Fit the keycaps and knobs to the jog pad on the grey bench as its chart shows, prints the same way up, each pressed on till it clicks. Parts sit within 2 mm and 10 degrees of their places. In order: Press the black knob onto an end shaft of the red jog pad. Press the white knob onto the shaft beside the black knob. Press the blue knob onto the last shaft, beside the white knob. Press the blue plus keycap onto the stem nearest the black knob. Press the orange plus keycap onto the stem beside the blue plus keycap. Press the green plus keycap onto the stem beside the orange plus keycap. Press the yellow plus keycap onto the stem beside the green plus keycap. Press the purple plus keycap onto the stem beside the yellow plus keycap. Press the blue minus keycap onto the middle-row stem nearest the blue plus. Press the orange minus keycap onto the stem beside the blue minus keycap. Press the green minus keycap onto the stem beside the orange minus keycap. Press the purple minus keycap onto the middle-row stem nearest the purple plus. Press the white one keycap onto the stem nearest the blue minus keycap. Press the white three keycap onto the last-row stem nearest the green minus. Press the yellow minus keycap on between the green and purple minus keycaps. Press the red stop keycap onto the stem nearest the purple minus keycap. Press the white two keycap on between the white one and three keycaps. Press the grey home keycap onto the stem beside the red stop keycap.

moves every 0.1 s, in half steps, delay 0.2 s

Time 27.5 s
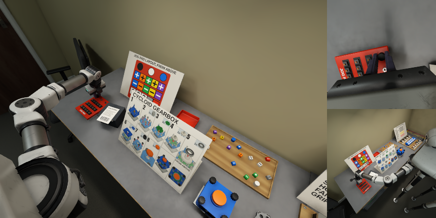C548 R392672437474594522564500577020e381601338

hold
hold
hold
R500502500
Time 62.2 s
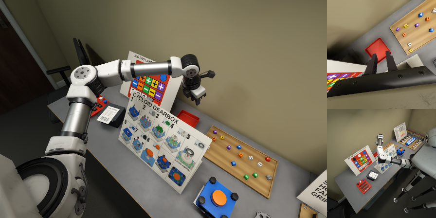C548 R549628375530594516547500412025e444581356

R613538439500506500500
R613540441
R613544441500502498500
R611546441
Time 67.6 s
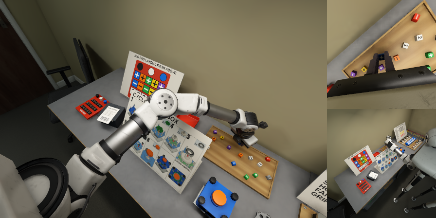C548 R600662348531594516544500410017e495580335

R397434558498484500500e391472558
R393440560500480500500e392484552
R393446560500478502500e392494544
R393448562500476502500e395494534
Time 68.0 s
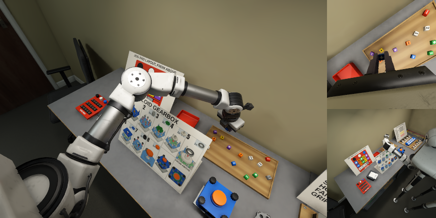C548 R579647360530594519554500416017e473572347

R391452562500474500500e395504530
R391456562500472500500e398502522
R391460562500470502500e402508516
R391460560500470502500e409498507
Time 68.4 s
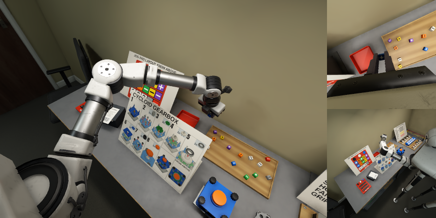C548 R557637372526594524568500427017e451572353

R391462560498470500500e412498501
R391462560500468500500e416506499
R391464560500466500500e422504496
R393464558500466502500
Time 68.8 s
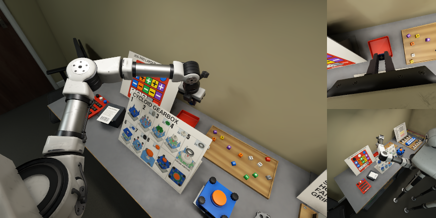C548 R534629385520594529583500444017e432572354

R393466556500466502500e433490485
R393468556500464500500e437508489
R393474556500462500500e441508487
R393476554500460500500
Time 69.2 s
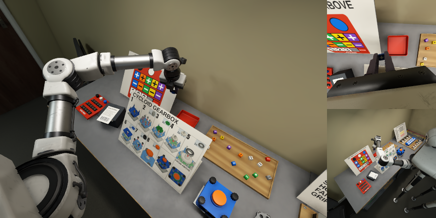C548 R511622397512594533594500466017e417572351

R392480550500460502500
R390486545500460502500
R390496543500458500500
R388502541500458500500
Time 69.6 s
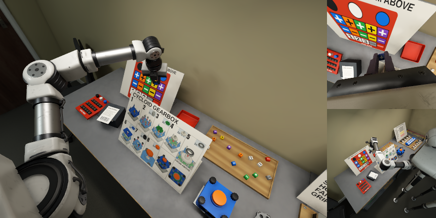C548 R488617407502594535600500495017e406570347

R387510539500460500500
R387518535500460500500
R387526531500462500500
R386532527500462502500
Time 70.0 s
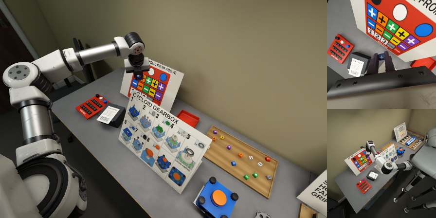C548 R465619416492594534597499525017e396570342

R386538523498464502500
R386544521500466500500
R386550521500468500500
R386552519500470500500
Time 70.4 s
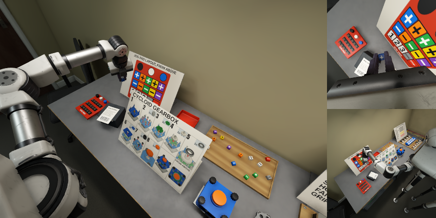C548 R440627421483594530587500550017e388573337

R388556517500472500500
R386560515500474500500
R386566515500478502500
R389568513500480502500
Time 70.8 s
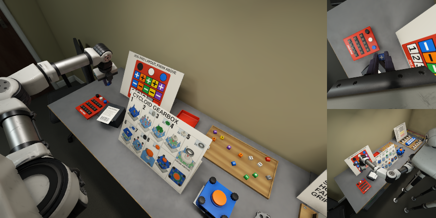C548 R416639425478594525575500567017e380579334

R397570512500484500500
R409568509500488500500
R425566508502492500500
R441560505
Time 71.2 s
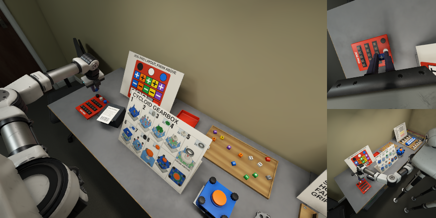C548 R394653428475594522566500575017e375588331

R464552503
R482542503
R496528502
R500516500
